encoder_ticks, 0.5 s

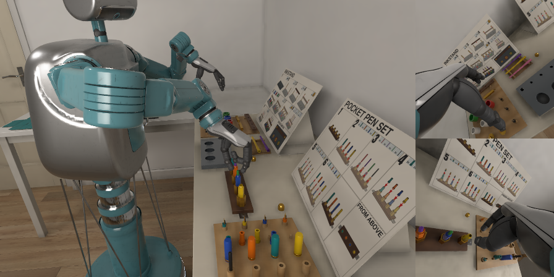R joints 107 60 -112 130 -132 85 -74, 462 -281 128, 0 0 -100, 87 -49 0, 9, tips 15 30 124, 15 64 126, 6 43 74. L joints 52 48 -24 143 53 -115 56, 409 238 225, 0 0 -100, -100 0 0, 96, tips 15 12 123, 21 -106 124, 4 -106 125. Torso joints 285. Base. Camera 388 -909 492, 0 92 -40, 100 -3 -7
3270,2729,772,3531,542,3011,1208,9,15,30,124,15,64,126,6,43,74,2639,2596,1780,3680,2650,743,2690,96,15,12,123,21,-106,124,4,-106,125,285,0,0,2048

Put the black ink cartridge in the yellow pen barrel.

3302,3004,779,3528,542,2899,950,9,16,30,124,15,64,126,6,43,74,2639,2596,1779,3680,2650,743,2690,96,15,12,123,21,-106,124,4,-106,125,285,0,0,2048
